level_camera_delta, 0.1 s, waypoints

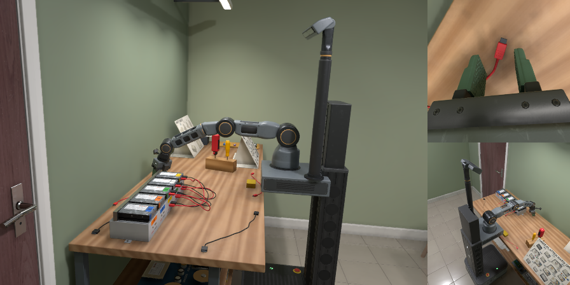R -293 559 1759, -28 94 19, 69 6 72, 42. Base. Camera 598, 1 20 98, 100 -3 0

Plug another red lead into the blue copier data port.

R500509501500500500500 B500500500
